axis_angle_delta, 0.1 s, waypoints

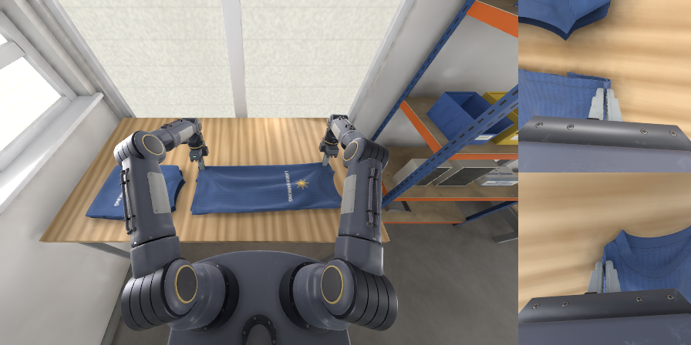R 624 -335 29, -21 0 -98, -98 0 21, 4. L 599 286 30, -21 0 -98, 98 0 -21, 4. Base. Head 0 54. Camera 48 0 754, 58 0 -82, 0 -100 0

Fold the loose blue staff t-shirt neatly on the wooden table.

right position: 0.2 0.0 -0.2; gripper: 0.0
left position: 0.4 0.0 -0.3; rotation: 0.31 -0.90 0.32 0.1; gripper: 0.0
base: 0.0 0.0 0.0
head: -0.8 -0.5
